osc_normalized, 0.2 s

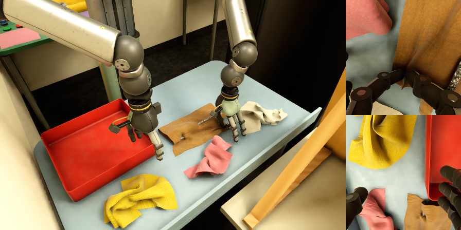R 563 -238 141, 9 0 -100, -100 -1 -9, 95, tips 0 -57 145, 23 55 147, 0 55 147, -23 55 147. L 575 95 19, 3 -1 -100, -100 -7 -3, 0, tips 0 11 145, 23 -77 145, 0 -6 147, -23 -78 145. Base. Camera 974 -440 714, -58 41 -70, 60 80 -2

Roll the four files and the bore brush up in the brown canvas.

[0.002, -0.002, -0.002, 0.000, 0.000, 0.000, -0.52, 0.000, 0.000, 0.000, 0.000, 0.000, 0.000, 0.000, 0.000, 0.000, 0.000, 0.000, 0.000, -0.011, -0.012, 0.096, -0.023, -0.045, -0.024, 1.00, 0.000, 0.000, 0.000, 0.000, 0.000, 0.000, 0.000, 0.000, 0.000, 0.000, 0.000, 0.000, 0.000, 0.000, 0.000]
